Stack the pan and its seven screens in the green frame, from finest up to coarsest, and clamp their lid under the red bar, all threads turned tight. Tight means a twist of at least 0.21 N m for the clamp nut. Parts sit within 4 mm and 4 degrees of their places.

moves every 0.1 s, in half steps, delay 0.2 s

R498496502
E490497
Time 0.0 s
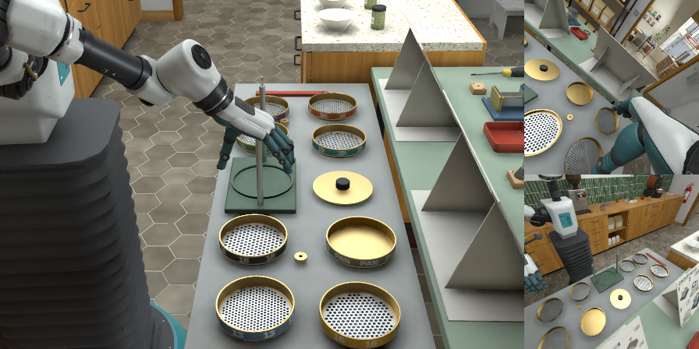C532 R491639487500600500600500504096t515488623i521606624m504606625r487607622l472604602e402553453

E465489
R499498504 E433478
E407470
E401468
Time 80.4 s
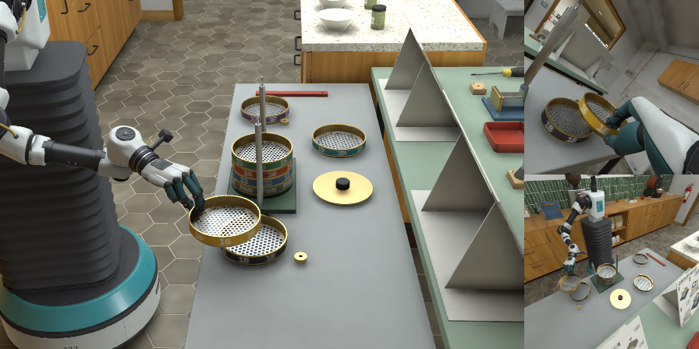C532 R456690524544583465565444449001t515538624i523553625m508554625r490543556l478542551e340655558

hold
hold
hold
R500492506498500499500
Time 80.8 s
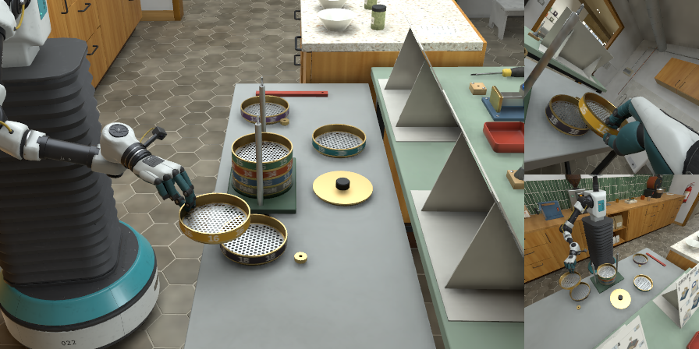C532 R452690526543583464564444447001t515538624i524553625m508554625r490543556l478542551e336655562

hold
hold
hold
hold
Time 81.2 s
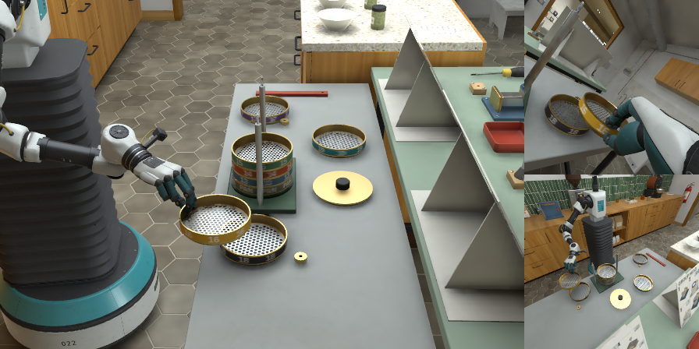C532 R453690526543583464564443448001t515538624i524553625m508554625r490543556l478542551e336655562

R478484543500494498500
R456474586500488498500
R442466612500482500500
R442466612500482500500
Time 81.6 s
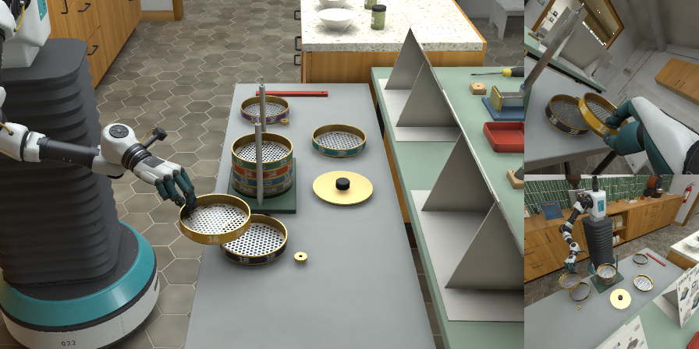C532 R452690528544582464564443448001t515538624i524553625m508554625r490543556l478542551e335654561

R444466611500482500500
R448468610500484500500t505518493m497489494
R455468615500482500500
R467470612500484500500
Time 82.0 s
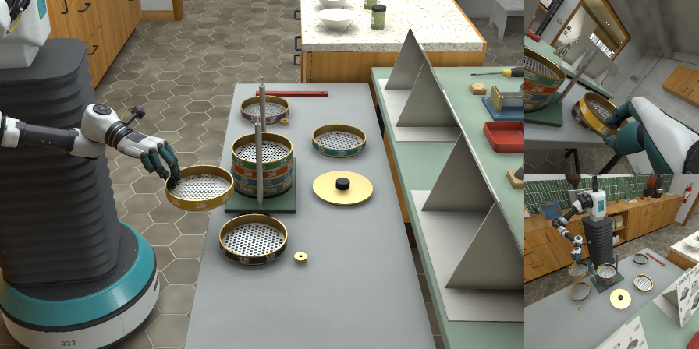C532 R442685547548582469569443455001t515538624i524553625m508554625r490543556l478542551e325639552

R496474590500486500500m500490495
R524478568500490500500
R541482556500490498500
R552484551500492498500
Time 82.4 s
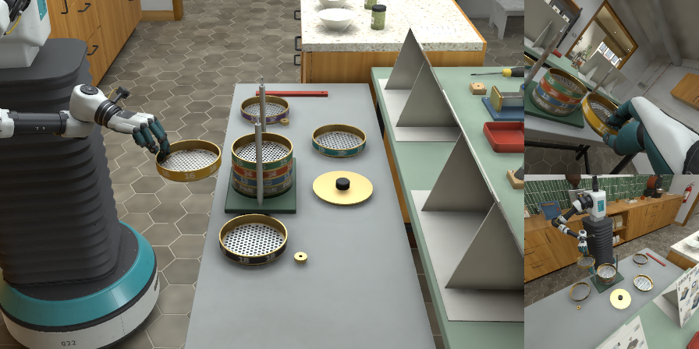C532 R434679569550583475574444463001t516538624i524553625m505553625r490543556l478542551e320644556

R578484546500492498500
R604484542500492498500
R618484542500492498500
R618484540498494500500t503518493m499491494
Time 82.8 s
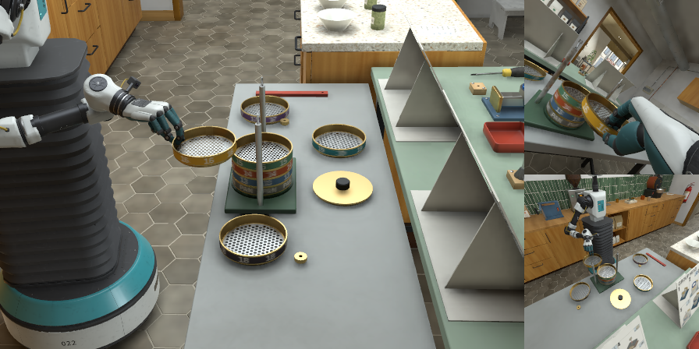C532 R442677578552583477576444467001t516538624i524553625m506553625r490543556l478542551e325669579

R608484534498494500500
R586486528498494499500
R547490515
R514494505
